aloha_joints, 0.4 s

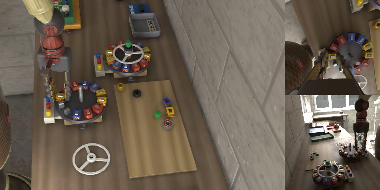R joints 1 -2 50 117 0 16 -71, 370 -4 66, 0 0 -100, 94 -35 0, 34. Torso joints 258. Camera 356 -916 984, 21 66 -72, 96 -26 4
[0.015, -0.032, 0.868, 2.034, 0.002, 0.271, -1.233, 0.25, 0.258]

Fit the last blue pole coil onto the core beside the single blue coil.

[0.016, -0.085, 0.821, 2.065, 0.001, 0.342, -1.220, 0.25, 0.258]
